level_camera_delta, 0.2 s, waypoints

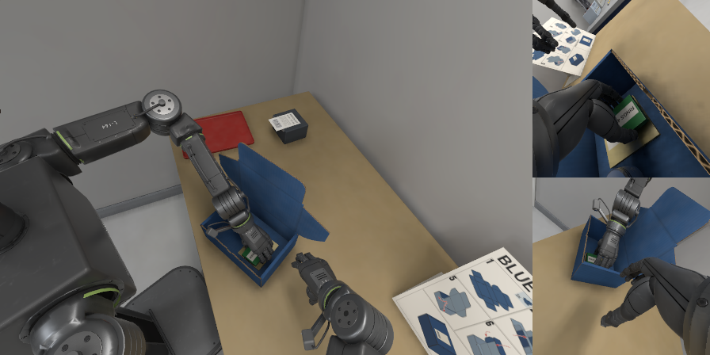R 102 591 127, -4 100 6, -36 -7 93, 74, tips 13 -4 104, 18 83 106, 4 83 105, -11 83 102, -23 82 89. L -17 718 237, 0 100 0, -77 -1 64, 50, tips 13 -8 105, 18 -71 105, 3 -71 105, -11 -70 102, -23 -67 91. Base. Camera 1571, 2 81 58, 100 -2 0

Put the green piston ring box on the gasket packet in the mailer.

R500500500500499500501t500500500m499499500r500499500l499501499 L500511500500500500485t500492500i499504500m501502500r500501500l500499500 B500500500
